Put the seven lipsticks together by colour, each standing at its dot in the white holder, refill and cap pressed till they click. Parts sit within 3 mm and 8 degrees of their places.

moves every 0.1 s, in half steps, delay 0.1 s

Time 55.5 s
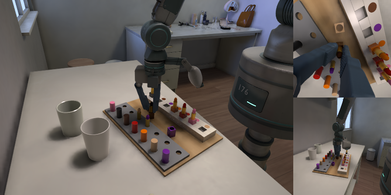C530 R508593393502600500599498485012e553447404

R503538500
R503540500
hold
hold
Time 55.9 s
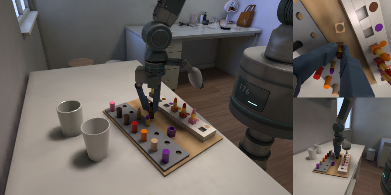C530 R508593392501600499599499486012e553447404

hold
R504516502
R504494502
R504470502
R508448503500498500500
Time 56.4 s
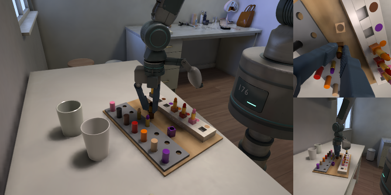C530 R507591392503600499599497486012e554445405

R522456518500490503500
R530480532500480503500
R532496547500470500500
R531498558500466500500
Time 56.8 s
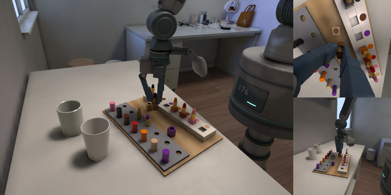C530 R512586399501600499600499500012e559439409

R528498564501464501500
R521498565501464501500
R513498553501472501500
R507498537501480501500
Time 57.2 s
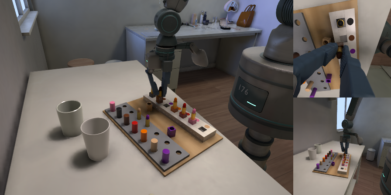C530 R517586411500600499597500524012e560437417

R503498519
hold
hold
hold
